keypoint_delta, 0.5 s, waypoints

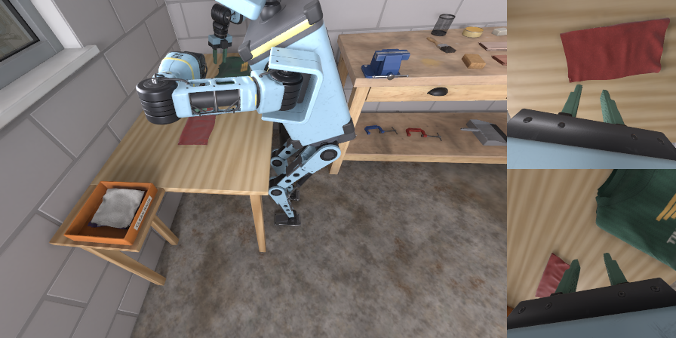R -220 491 1164, -24 97 2, 77 18 61, 44. L -273 538 791, -14 99 3, 41 3 91, 35. Base. Camera 1481, -6 77 63, 100 8 0

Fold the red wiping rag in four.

R499494507501501503501500504 L498499506498499500502500498 B500500500
